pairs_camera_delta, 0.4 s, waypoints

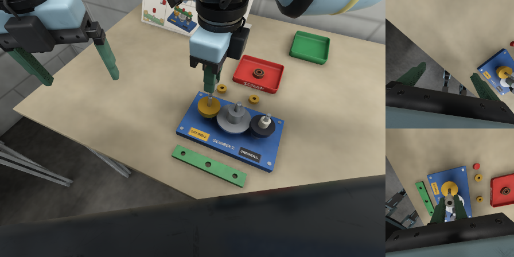R 40 -97 359, 1 50 87, 42 -79 45, 21. L -205 -98 317, 0 50 86, 99 -11 6, 110. Camera 410, 0 -50 -86

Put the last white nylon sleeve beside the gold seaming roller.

R: position x=+0 y=+3 z=+5 rotation rx=-0.4 ry=+0.2 rz=+0.1 grip=-11 | L: position x=+0 y=+0 z=+0 rotation rx=+0.0 ry=-0.5 rz=-0.8
